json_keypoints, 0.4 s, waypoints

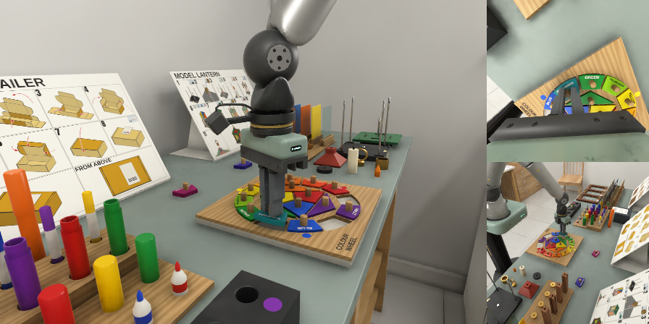R 480 87 830, 0 0 -100, 88 -47 0, 11. Base. Camera 284 486 1040, 50 -81 -29, -85 -52 -3
{"arm": {"points": [480.3, 87.5, 950.4, 466.6, 94.4, 830.4, 493.8, 80.0, 830.4]}, "base": [0.0, 0.0, 0.000]}

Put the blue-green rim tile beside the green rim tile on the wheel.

{"arm": {"points": [481.4, 86.9, 945.3, 472.5, 91.2, 825.3, 490.2, 81.9, 825.3]}, "base": [0.0, -0.1, 0.000]}
